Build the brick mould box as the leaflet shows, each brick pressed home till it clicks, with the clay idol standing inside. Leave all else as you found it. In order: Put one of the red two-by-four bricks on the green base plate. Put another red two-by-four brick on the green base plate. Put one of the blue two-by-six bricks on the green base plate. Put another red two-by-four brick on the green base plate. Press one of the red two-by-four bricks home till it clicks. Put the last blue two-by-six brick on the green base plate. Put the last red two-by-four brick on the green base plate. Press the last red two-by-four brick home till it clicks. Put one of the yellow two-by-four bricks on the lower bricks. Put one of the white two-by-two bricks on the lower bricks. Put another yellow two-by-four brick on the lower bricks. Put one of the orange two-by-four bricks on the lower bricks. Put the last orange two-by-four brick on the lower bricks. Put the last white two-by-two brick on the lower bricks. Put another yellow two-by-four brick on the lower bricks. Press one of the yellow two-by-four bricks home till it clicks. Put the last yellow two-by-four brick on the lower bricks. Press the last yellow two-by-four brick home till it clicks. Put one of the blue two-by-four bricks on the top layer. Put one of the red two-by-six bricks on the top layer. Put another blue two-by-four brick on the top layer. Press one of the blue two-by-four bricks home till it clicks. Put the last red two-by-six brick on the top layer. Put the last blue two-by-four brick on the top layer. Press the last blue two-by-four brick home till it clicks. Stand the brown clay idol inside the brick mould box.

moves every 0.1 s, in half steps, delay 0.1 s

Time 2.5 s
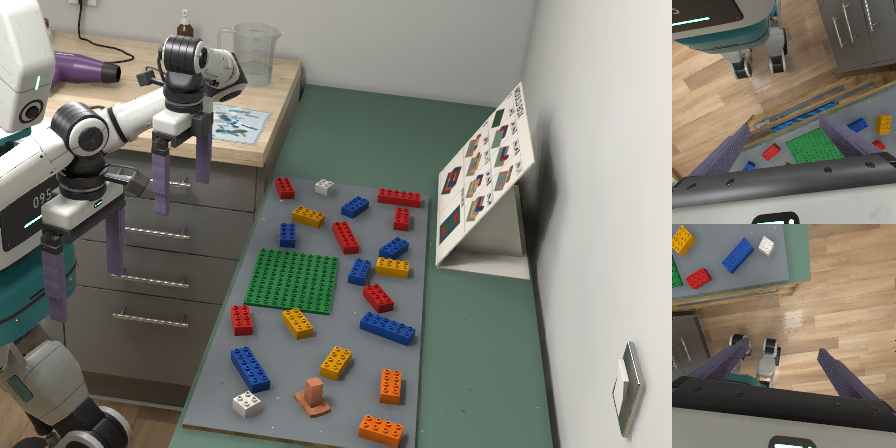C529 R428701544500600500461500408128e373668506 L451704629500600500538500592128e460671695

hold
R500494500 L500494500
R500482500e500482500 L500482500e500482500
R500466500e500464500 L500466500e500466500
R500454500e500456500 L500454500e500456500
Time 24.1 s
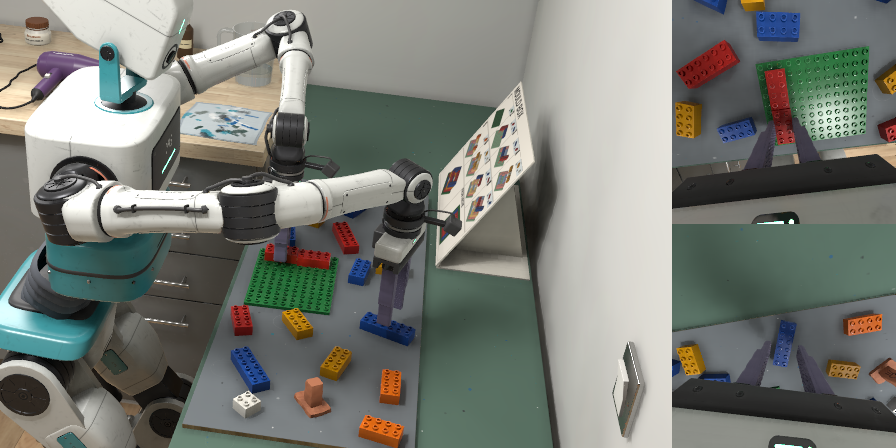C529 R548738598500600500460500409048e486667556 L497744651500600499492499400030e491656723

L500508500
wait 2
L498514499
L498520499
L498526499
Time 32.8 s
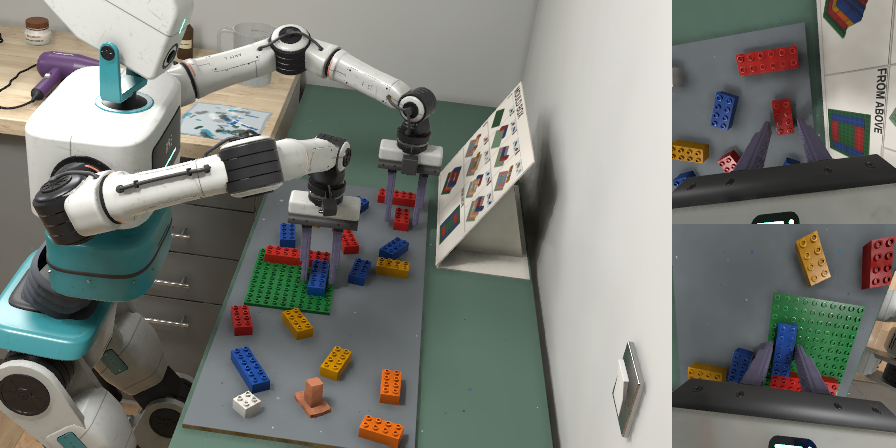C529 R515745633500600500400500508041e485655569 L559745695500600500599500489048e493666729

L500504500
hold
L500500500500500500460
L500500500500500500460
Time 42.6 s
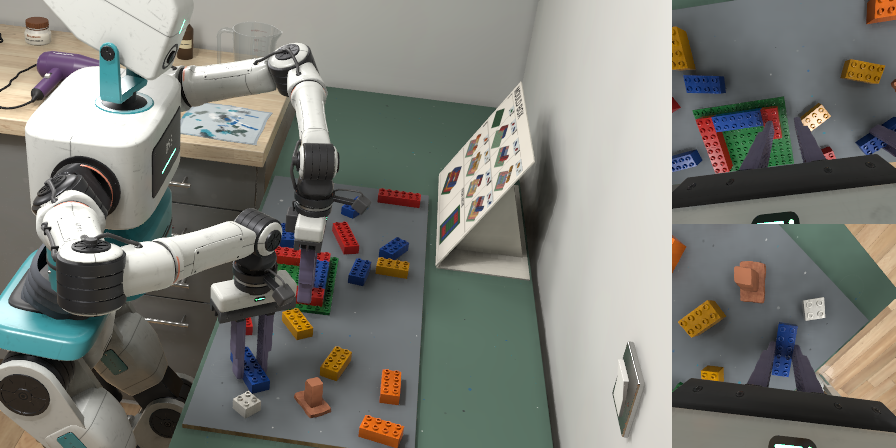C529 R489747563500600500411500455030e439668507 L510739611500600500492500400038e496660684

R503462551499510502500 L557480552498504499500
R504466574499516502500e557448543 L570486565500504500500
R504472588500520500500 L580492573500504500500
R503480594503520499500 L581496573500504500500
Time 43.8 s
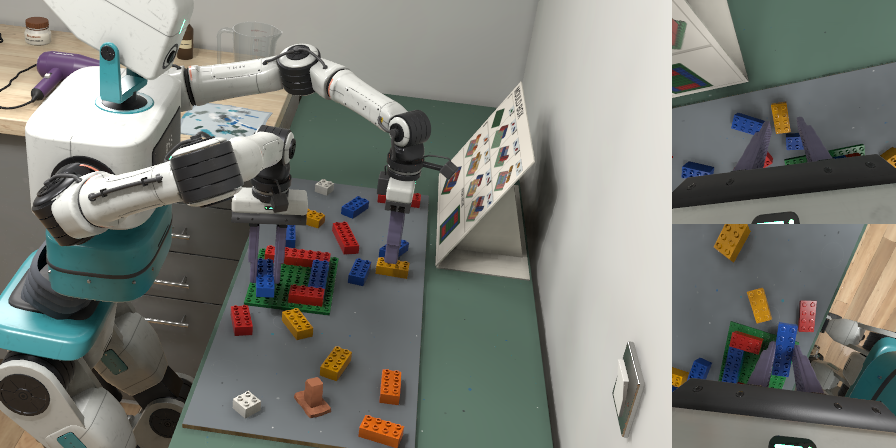C529 R491734615500600499400500494030e472645546 L552738649500600500484500401048e499667703

R503512581502518501500e523496577 L500500500
R504518563502514501500 L500498500500502500500
R502516535
R502512510
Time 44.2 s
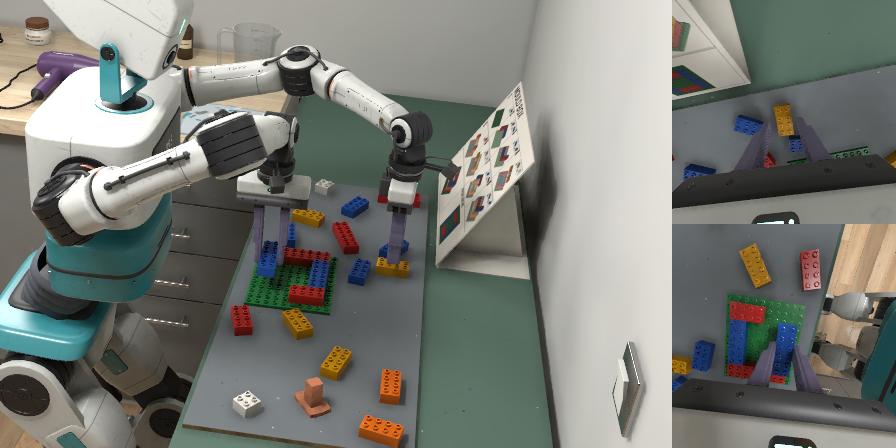C529 R491737633499600499400499507030e478644564 L552738650500600500484500401048e499667703

R500508500501500498500
R499504497
hold
hold
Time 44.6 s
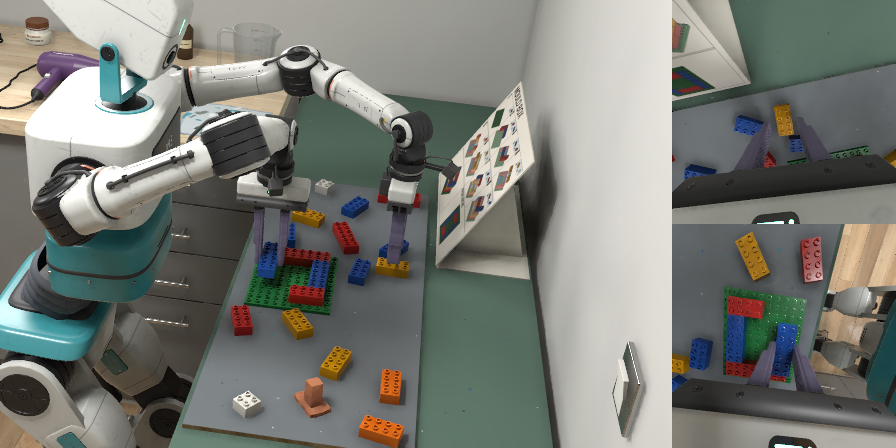C529 R491738635500600500400500508030e479645565 L552738650500600500484500401048e499667703

R500502500
hold
hold
hold
R502510501
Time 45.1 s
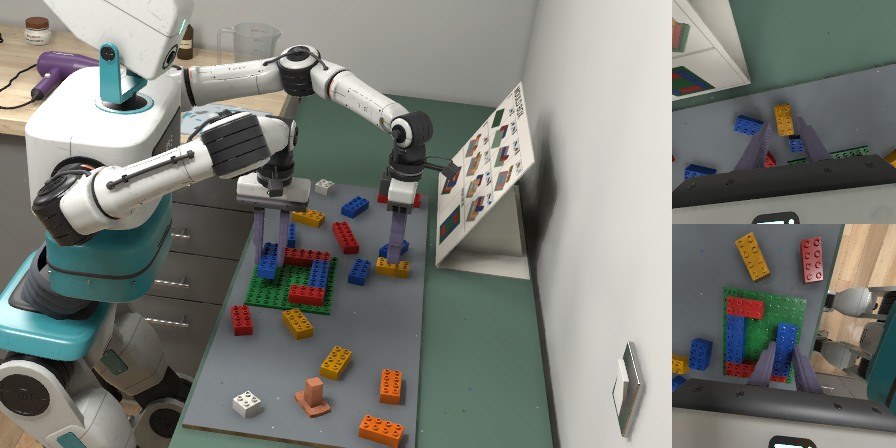C529 R491739635500600500400500508030e479645565 L552738650500600500484500401048e499667703

R502520501502500501500
R502522501
R502520501
R501516503
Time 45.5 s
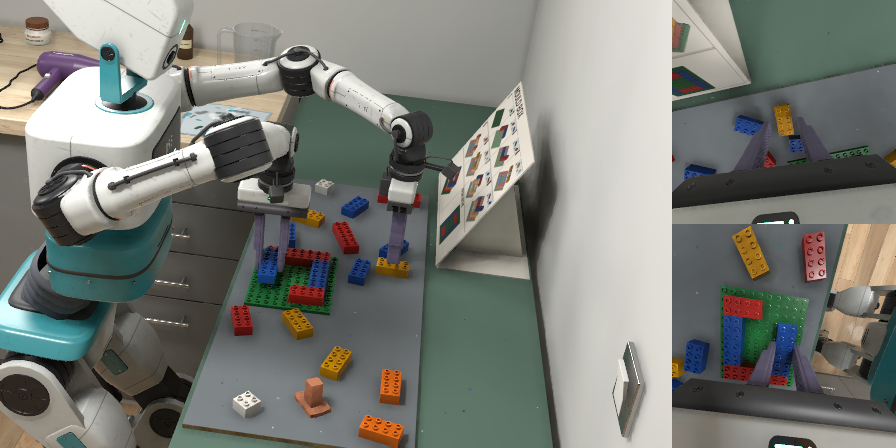C529 R492742635500600501400500508030e480647565 L552738650500600500484500401048e499667703

R501510503
R499506502
R497504501
R495504502
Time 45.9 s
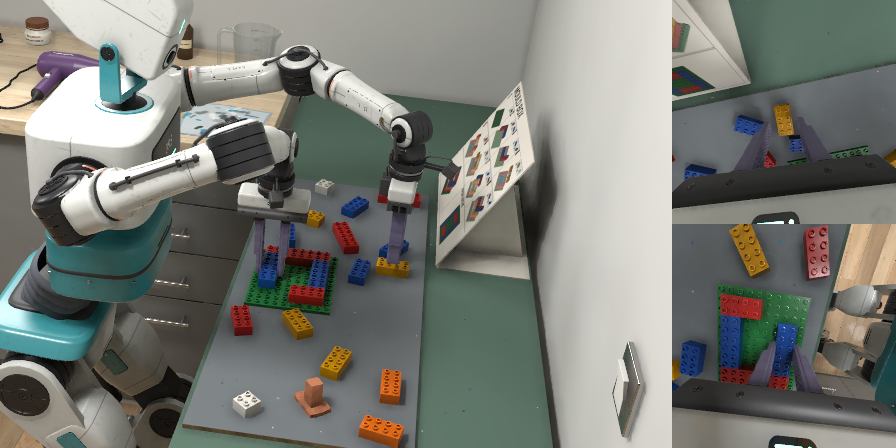C529 R492744635500600500400500508030e481648566 L552738650500600500484500401048e499667703

R495506502
hold
R500508500
hold
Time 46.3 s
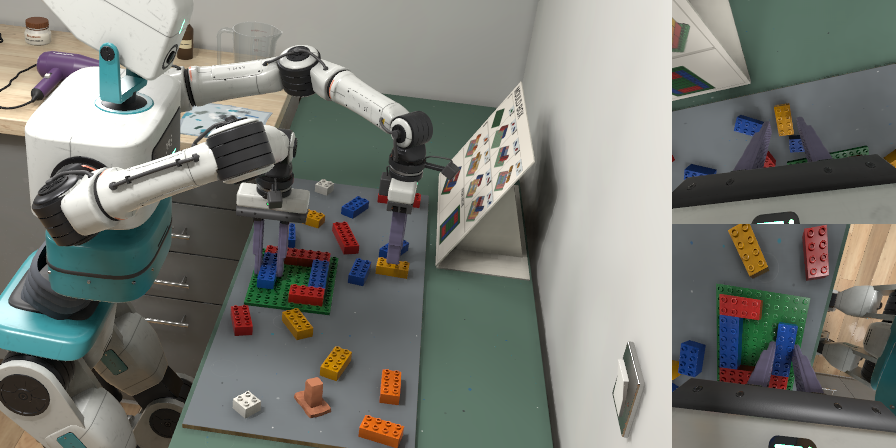C529 R491745635500600500400500508030e481648567 L552738650500600500484500401048e499667703

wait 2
R500518500
R500526500
R500536500
R500542500
R500538500
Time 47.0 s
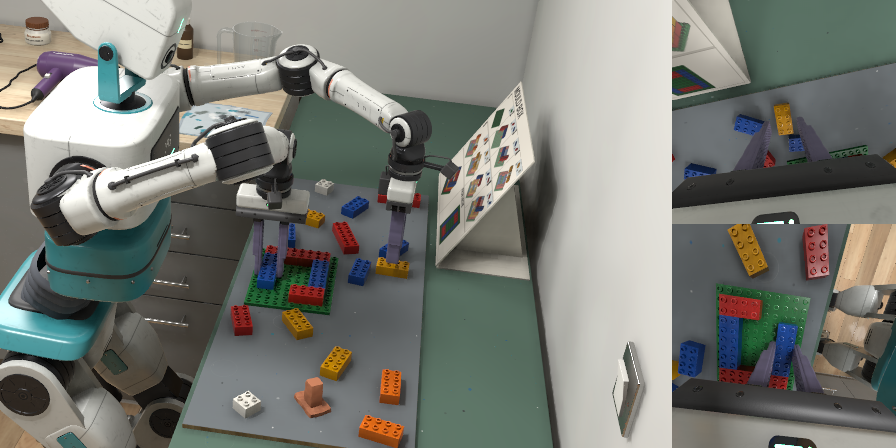C529 R491745635500600501400500508030e481648567 L552738650500600500484500401048e499667703

hold
hold
R500520500
R500504500500500500511
R500500500
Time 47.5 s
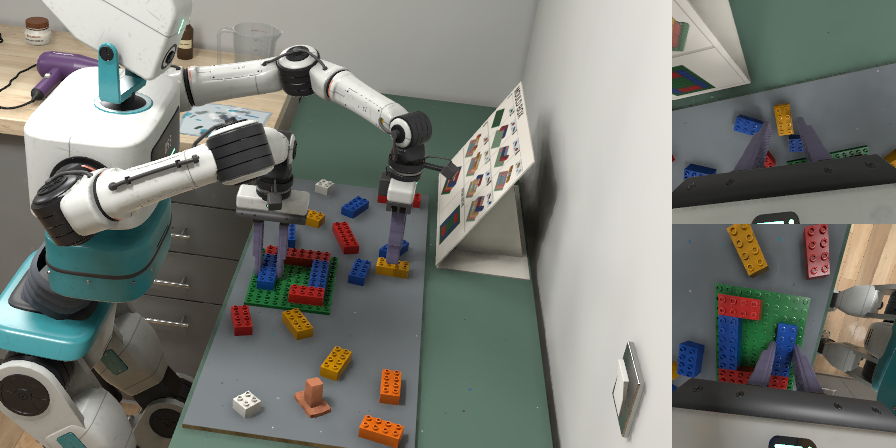C529 R491745635500600500400500508030e481649566 L552738650500600500484500401048e499668703

hold
hold
hold
hold
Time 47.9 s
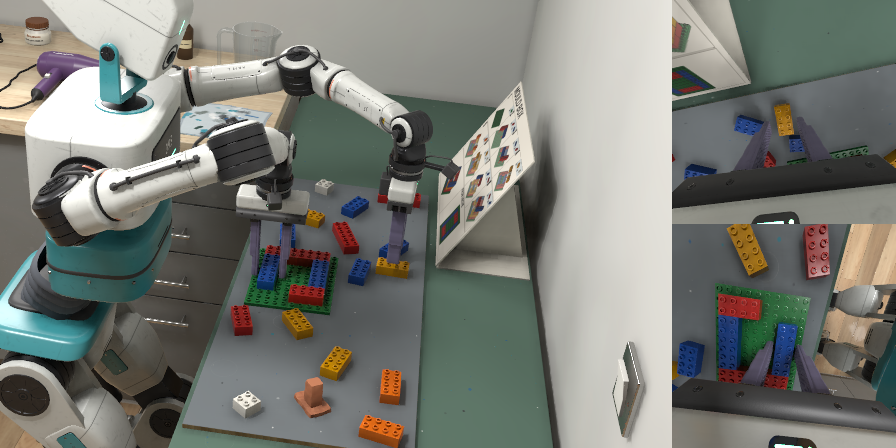C529 R491745635500600500400500508041e481648566 L552738650500600500484500401048e499667703

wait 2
R499480497500498500507
R498460490
R492460460500492500500e477478457
R485470429499486502500e471484429
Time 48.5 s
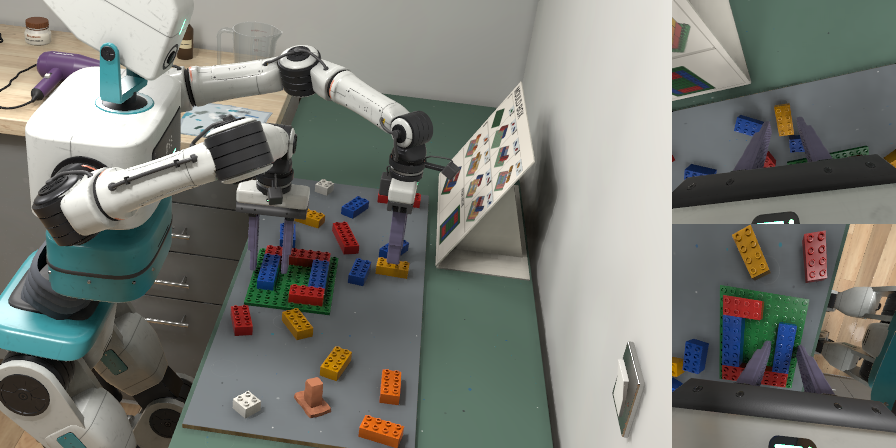C529 R491741634500600501400500507048e480647564 L552738650500600500484500401048e499667703

R481480414499484502500e466494413
R481486409500482500500e461502410
R482492408500482500500e455508409
R483498406497482501500
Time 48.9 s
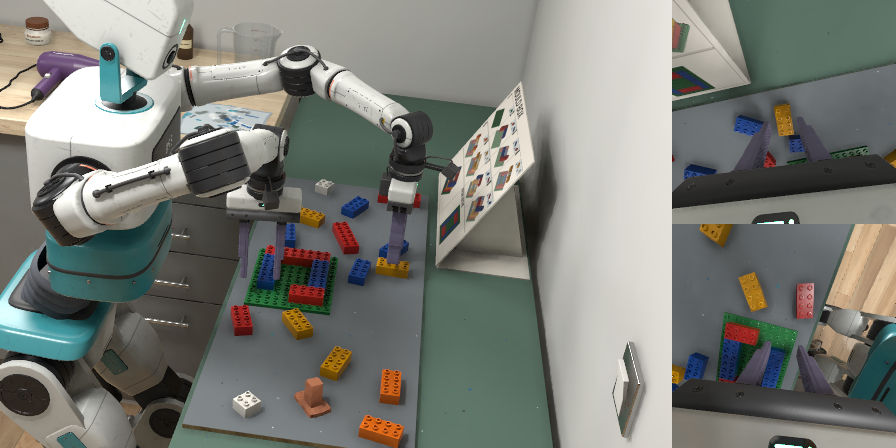C529 R488736617500600501400500495048e472645546 L552738650500600500484500401048e499667703

R482504412497482501500
R483508424497484501500
R487512442497490501500
R492516462497494501500
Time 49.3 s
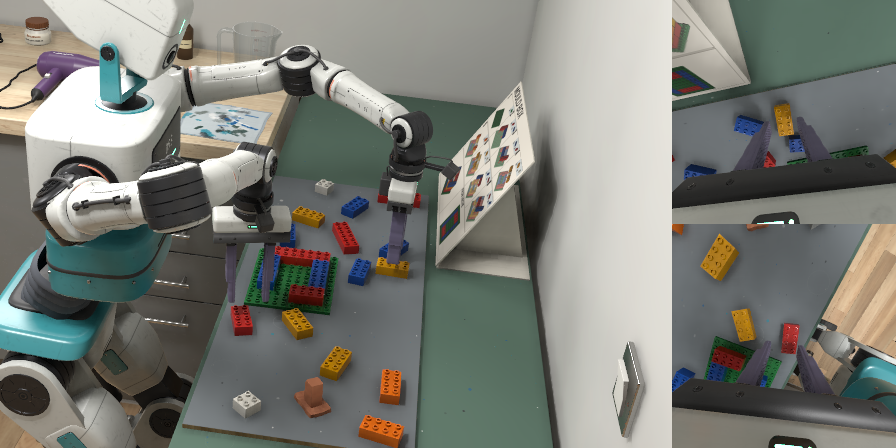C529 R484736597500600501402501482048e461650528 L552738650500600500484500401048e499667703

R496512482499496502500
hold
hold
hold
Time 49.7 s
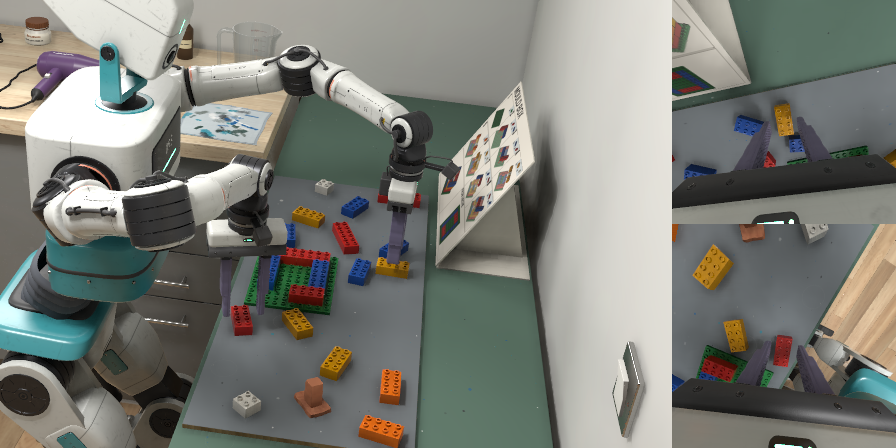C529 R483738592500600501402500478048e458652523 L552738650500600500484500401048e499667703

R501526498e508502506
R501548498498500499495
R500542500
R500524500
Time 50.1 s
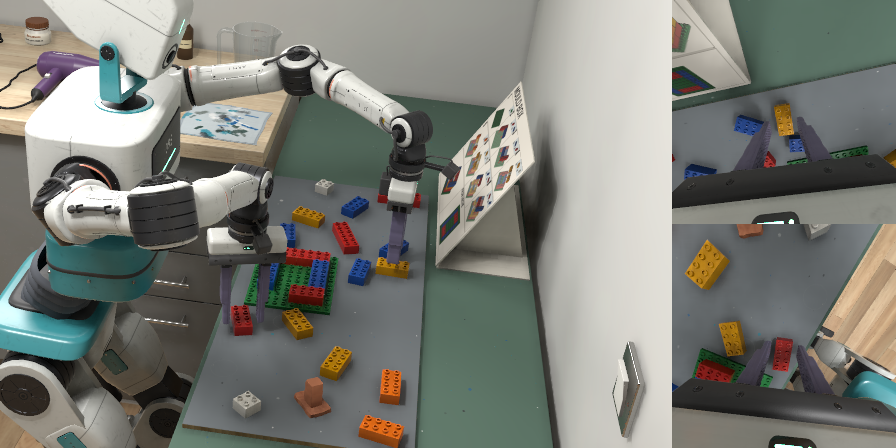C529 R483744592500600500402500478048e460653525 L552738650500600500484500401048e499667703

R500510500
hold
hold
R500500500500500500460
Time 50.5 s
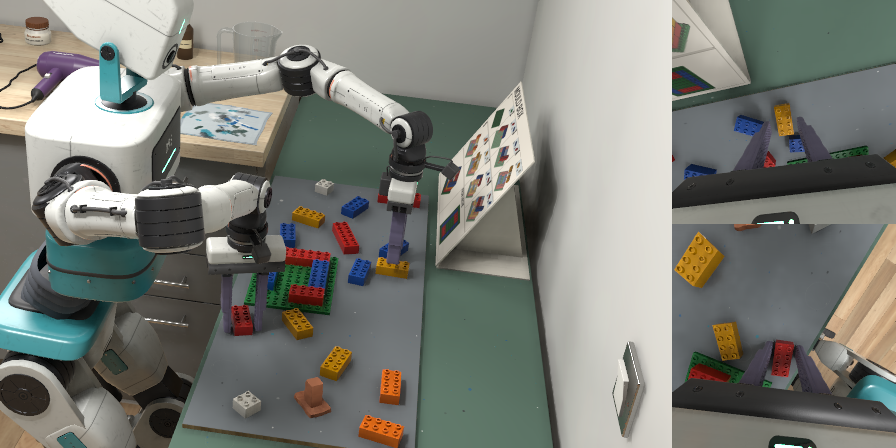C529 R483747592500600500402500478043e461654525 L552738650500600500484500401048e499667703

R500500500500500500460
R500500500500500500490
R500500500500500500490
R500500500500500500490
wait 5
R503480504500494500500
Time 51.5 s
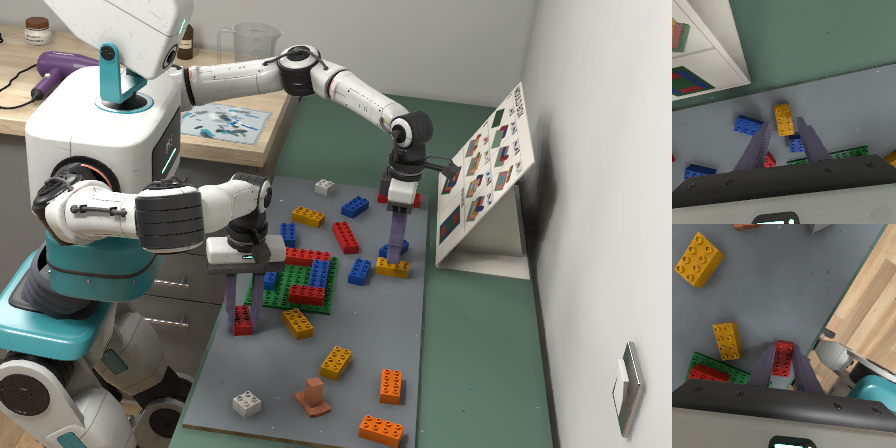C529 R483747592500600500402500478030e461654525 L552738650500600500484500401048e499667703

R506462510500488500500
R510462516500478500500
R513470523500468500500
R516478526502464501500
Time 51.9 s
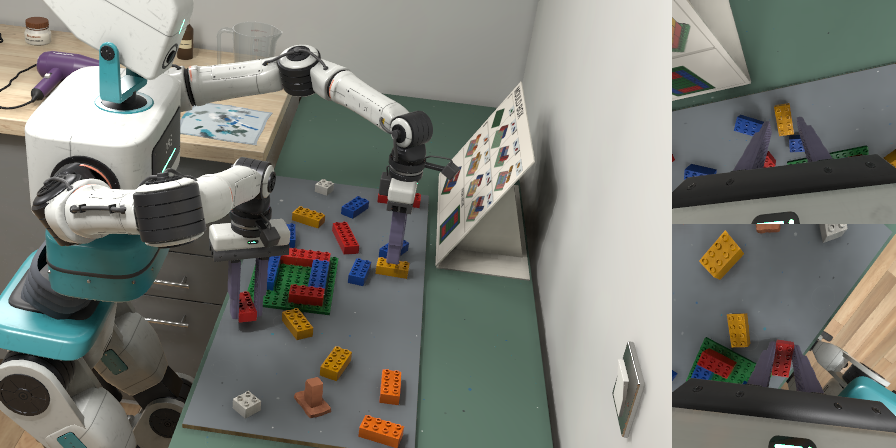C529 R484740595500600500406500466030e461652526 L552738650500600500484500401048e499667703

R514484525500464500500
R514488525500464500500e517492524
R516488526500464500500
R516490526500464500500
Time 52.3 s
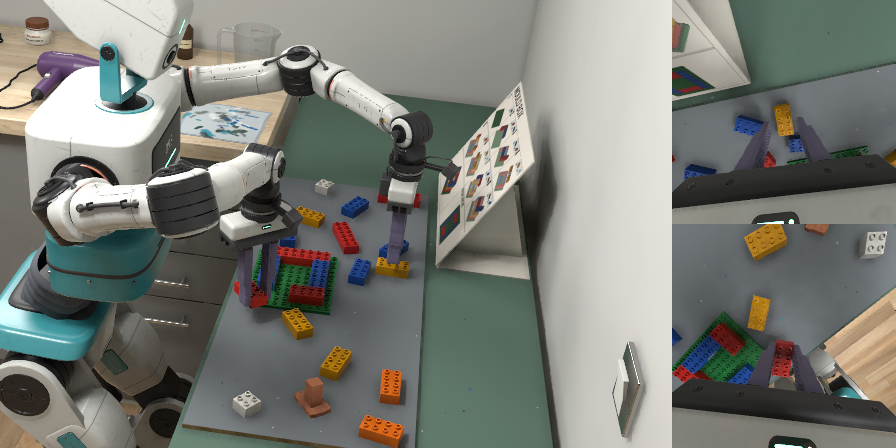C529 R488736601500600500419500441030e465651531 L552738650500600500484500401048e499667703

R514492525500464500500
R514494525500464500500
R516496526501464498500
R517496524501464498500
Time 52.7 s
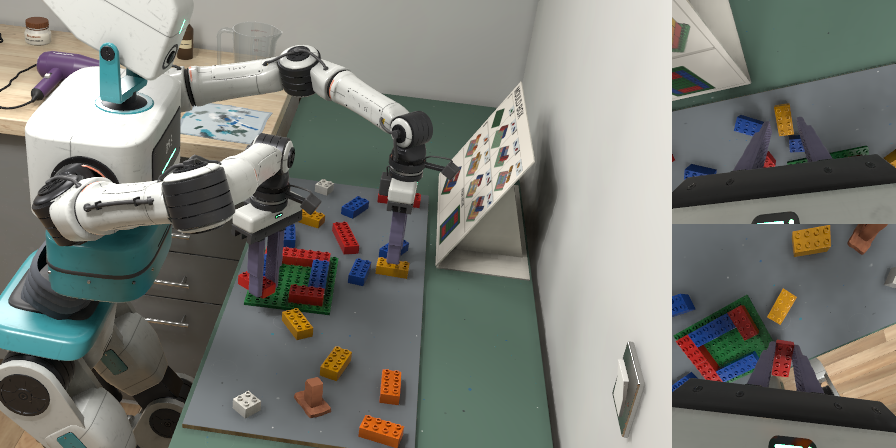C529 R491735606500600500439500421030e469652536 L552738650500600500484500401048e499667703

R515498523500464500500
R514498525500464500500e517502524
R516500526500464500500e517502524
R516502526500464500500e518506523
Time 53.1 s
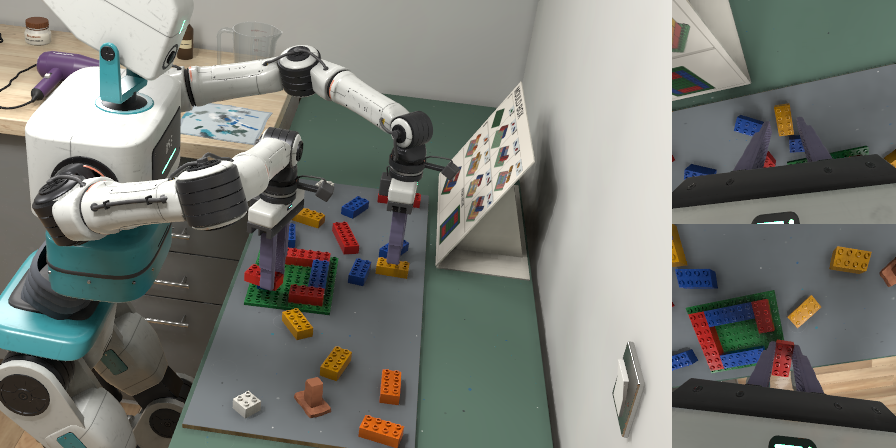C529 R494734612500600500463500407030e473653540 L552738650500600500484500401048e499667703

R514506525502464501500e518510523
R513512523501468498500
R510516519501474498500
R506516510500486500500
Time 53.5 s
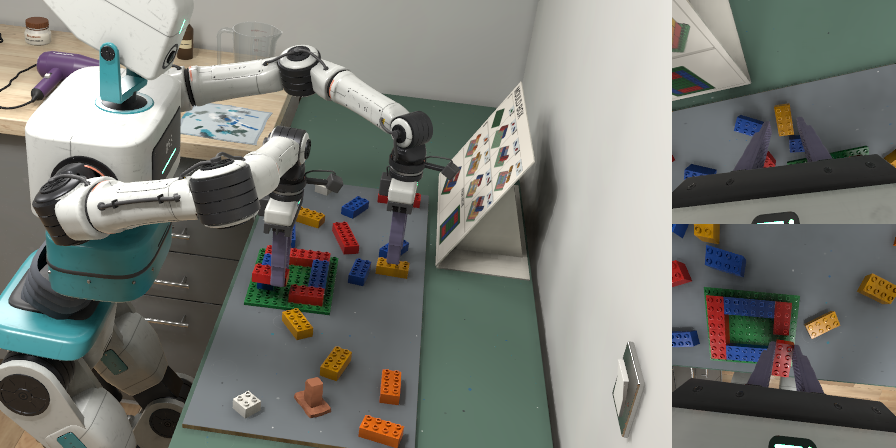C529 R497736617500600500489500401030e477655545 L552738650500600500484500401048e499667703

R501514503
R500508500
hold
R500502500
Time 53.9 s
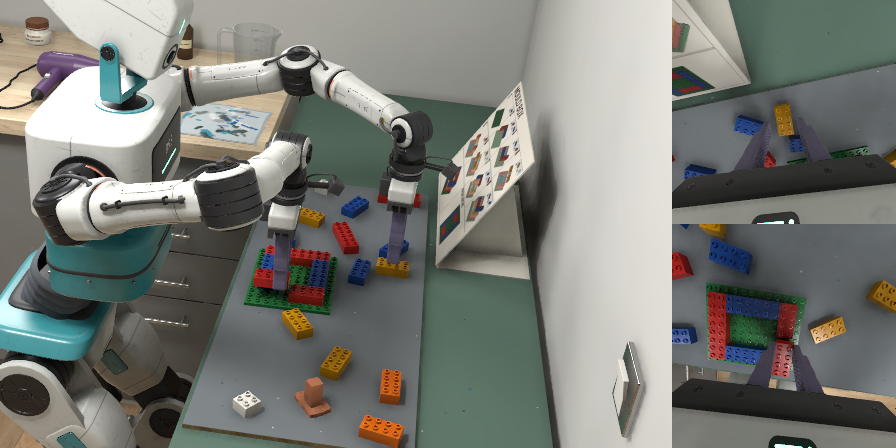C529 R498738618500600500492500400030e479656547 L552738650500600500484500401048e499667703

hold
hold
hold
R500510500
R502522501
